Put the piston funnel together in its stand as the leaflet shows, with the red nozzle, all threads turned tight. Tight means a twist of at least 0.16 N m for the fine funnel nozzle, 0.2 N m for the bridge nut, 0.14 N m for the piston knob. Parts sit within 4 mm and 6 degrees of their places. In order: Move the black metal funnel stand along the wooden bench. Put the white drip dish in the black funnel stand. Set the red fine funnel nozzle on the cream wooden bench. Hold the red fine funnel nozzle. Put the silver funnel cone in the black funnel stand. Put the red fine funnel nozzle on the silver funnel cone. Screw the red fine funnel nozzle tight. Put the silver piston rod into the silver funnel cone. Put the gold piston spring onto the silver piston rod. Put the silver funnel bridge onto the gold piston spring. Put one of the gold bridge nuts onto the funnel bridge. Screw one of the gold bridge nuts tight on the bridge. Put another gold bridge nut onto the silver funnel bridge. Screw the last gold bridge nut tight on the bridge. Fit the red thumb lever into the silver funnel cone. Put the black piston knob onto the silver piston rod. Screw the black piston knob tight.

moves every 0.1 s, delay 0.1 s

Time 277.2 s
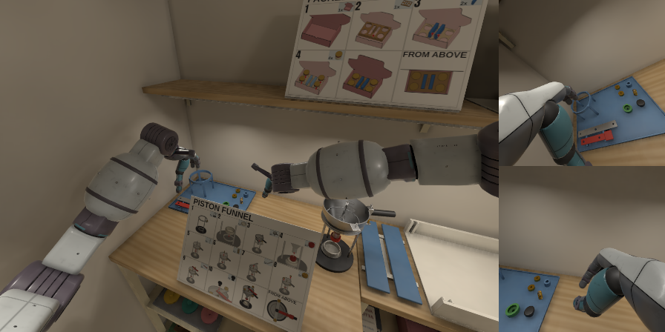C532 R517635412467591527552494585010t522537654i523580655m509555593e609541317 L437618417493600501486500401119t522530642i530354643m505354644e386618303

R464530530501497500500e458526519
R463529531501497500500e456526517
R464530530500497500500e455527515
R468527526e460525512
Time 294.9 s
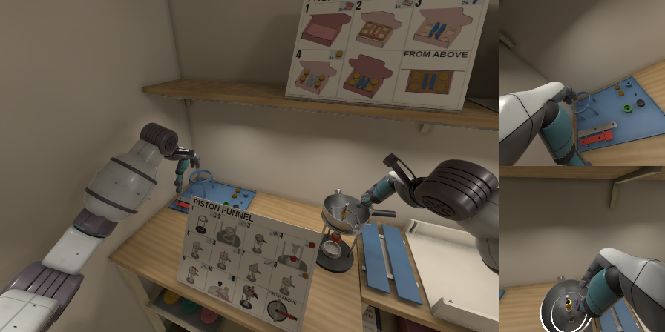C532 R588601360462585538569499572010t521537653i523580654m508554593e660594235 L437618417493600501486500401119t522530642i530354643m505354644e386618303

R518496486505490507500
R516499489505493506500e517442456
R513502491504495504500e514436467
R512504491503496503500e510425477
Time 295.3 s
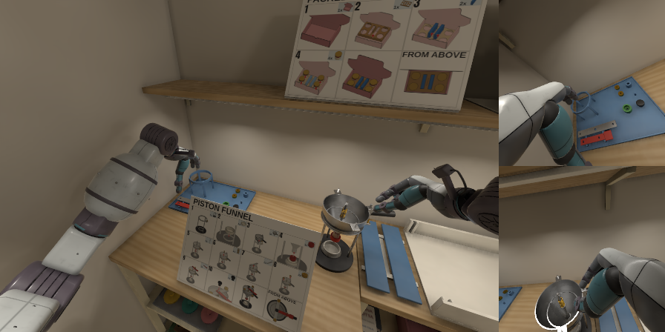C532 R595599354450578538559499580010t521537653i523580654m508554593e668575214 L437618417493600501486500401119t522530642i530354643m505354644e386618303

R511504491502496503500e506414485
R511505492502496503500e501416491
R512508491502496504500
R517514487502496504500
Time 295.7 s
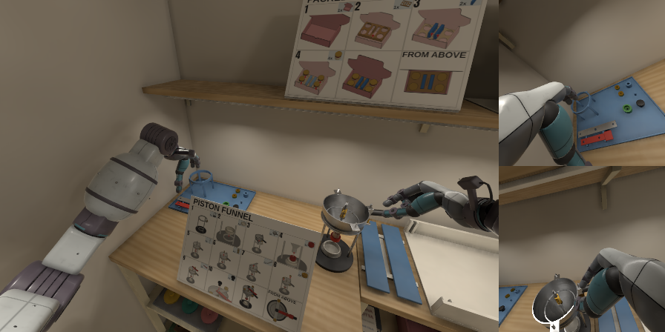C532 R599601350445574538555498584010t521537653i523580654m508554593e671544208 L437618417493600501486500401119t522530642i530354643m505354644e386618303

R523522482501497504500
R526529479501497504500
R527534478502497504500
R525537478501498504500
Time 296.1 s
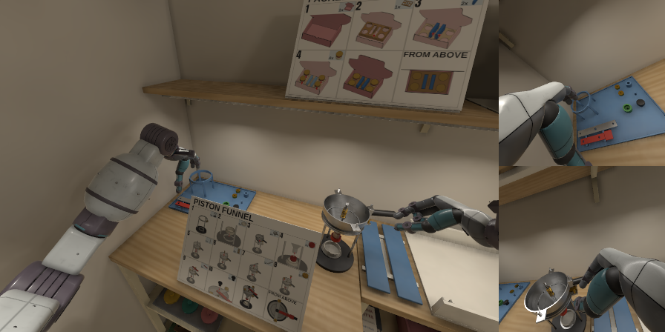C532 R607608344439570537551499586010t521537653i523580654m508554593e669528203 L437618417493600501486500401119t522530642i530354643m505354644e387618303

R520534482501498503500
R517528485501498502500
R515526487500498502500
R513524488500499502500
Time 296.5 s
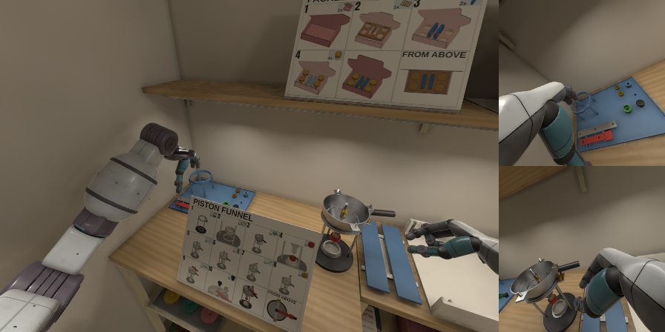C532 R615621336435567536547499588010t521537653i523580654m508554593e669534197 L437618417493600501486500401119t522530642i530354643m505354644e386618303

R511522489500499502500
R511519490
R509514492500499501500
R505508496
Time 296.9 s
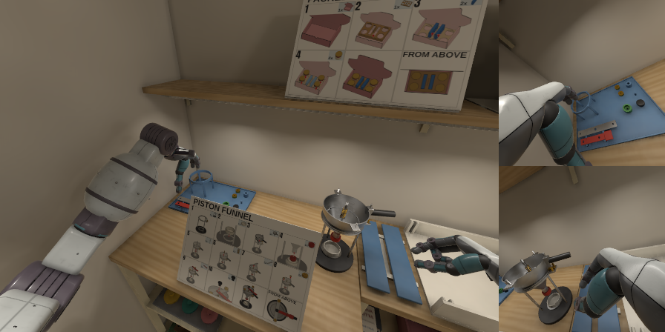C532 R620630332432565535546500589010t521537653i523580654m508554593e669540193 L437618417493600501486500401119t522530642i530354643m505354644e386618303

R502504498
hold
hold
hold
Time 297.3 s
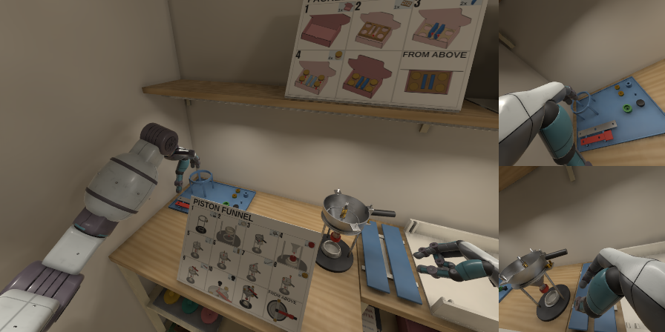C532 R622632331432565535545500589010t521537653i523580654m508554593e669541192 L437618417493600501486500401119t522530642i530354643m505354644e386618303

Lt500499501i500501501m500502500
Lt500496503i497505504m500527503
Lt500491507i494511508m501567488
Lt498485509i493516509m502581461
Lt502487507i495513506m503559453
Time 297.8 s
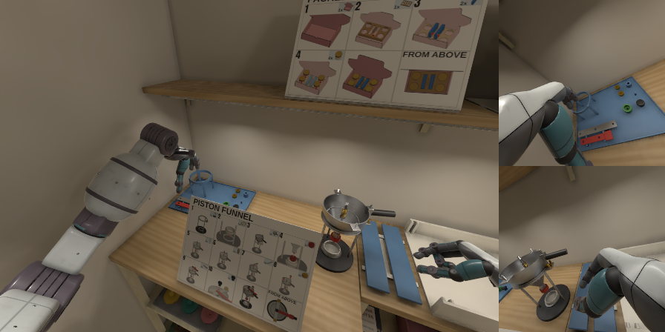C532 R622632331432565535545500589010t521537653i523580654m508554593e669541192 L437618417493600501486500401119t521527645i527358647m506385646e386618303

Lt500492504m502526462
Lt501497501
Lm500502492
Lt500495501m500501497
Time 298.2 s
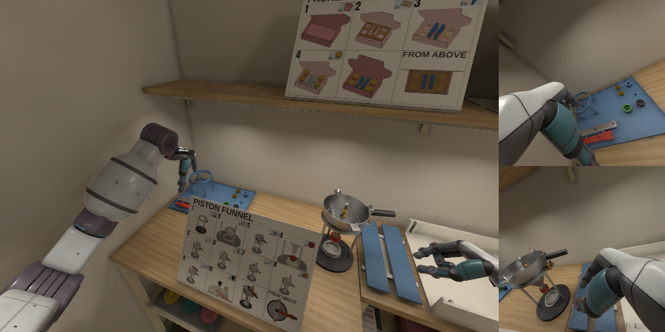C532 R622632331432565535545500589010t521537653i523580654m508554593e669541192 L437618417493600501486500401086t522514652i522371653m508445596e386618303

L500501500t500492501i500503501
L500503501500499501500t500489501i500507502
L499506502500498501500t499489501i499510502
L499508503500496502500t499489500i499511500
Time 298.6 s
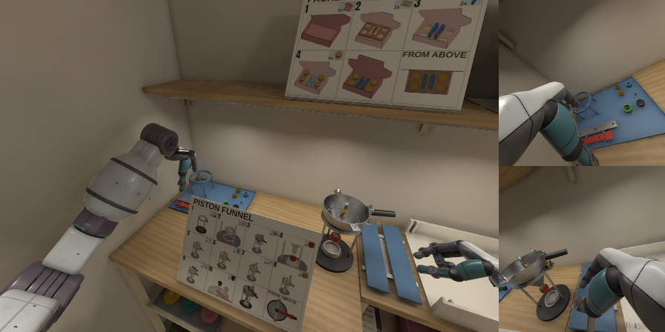C532 R622632331432565535545500589010t521537653i523580654m508554593e669541192 L437619417493600501487500401076t522506653i522374654m508446593e387618303

L499512504500494502500t500489500i500510500
L499514506500493503500t500489500i500509500
L498516506500493503500t500489500i500510500
L498516506501492503500t500489500i500511500
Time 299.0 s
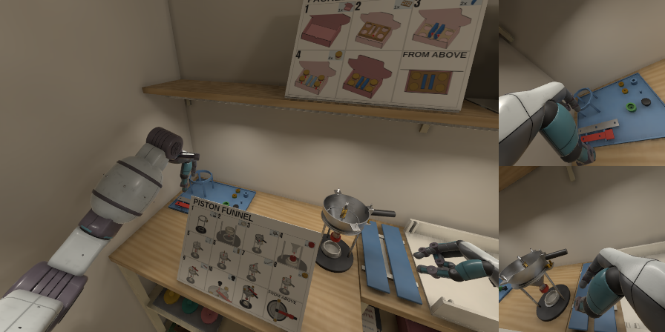C532 R622632331432565535545500589010t521537653i523580654m508554593e669541192 L436623419490600500494499400055t521492653i521388655m508446593e388619304

L498517506501492504500t500490500i500510500
L498517506500492504500t500491500i500510500
L499515505500496504500t500491500i500510500
L499516504501502504500t500492500i501511500
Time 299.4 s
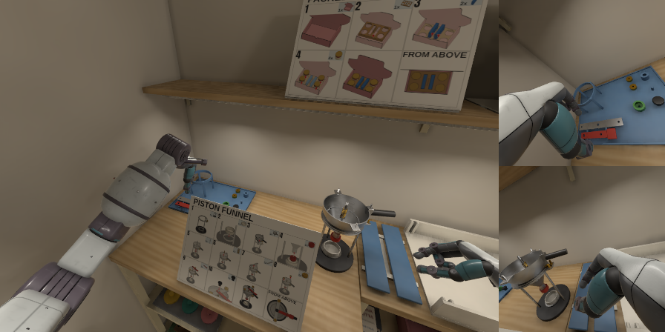C532 R622632331432565535545500589010t521537653i523580654m508554593e669541192 L435630422486599499506500400036t521480653i521401655m508446593e391621304

L498517504501506505500t500491500i501511500
L497516504501507505500t500496500i501507500
L498515504501507505500t501492498i501510498m500500498
L499516504501507504500t500501500i500502500m500499500
